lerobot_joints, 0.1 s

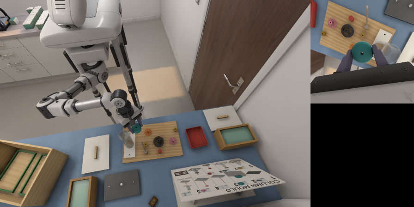R joints 35 105 -73 119 -83 87 53, 649 217 210, 25 16 -96, 54 -84 0, 51. Torso joints 664. Base. Camera 984 314 932, -55 3 -83, 15 99 -5
{"j1.pos": 35.3, "j2.pos": 104.7, "j3.pos": -73.1, "j4.pos": 118.6, "j5.pos": -82.6, "j6.pos": 86.9, "j7.pos": 53.3, "grip.pos": 46, "t1.pos": 664.0, "forward.pos": 0.0, "left.pos": 0.0, "turn_left.pos": 0.0}

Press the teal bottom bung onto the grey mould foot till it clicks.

{"j1.pos": 40.0, "j2.pos": 104.5, "j3.pos": -72.7, "j4.pos": 115.3, "j5.pos": -82.5, "j6.pos": 88.1, "j7.pos": 50.8, "grip.pos": 37, "t1.pos": 663.2, "forward.pos": 0.1, "left.pos": -0.1, "turn_left.pos": 0.0}
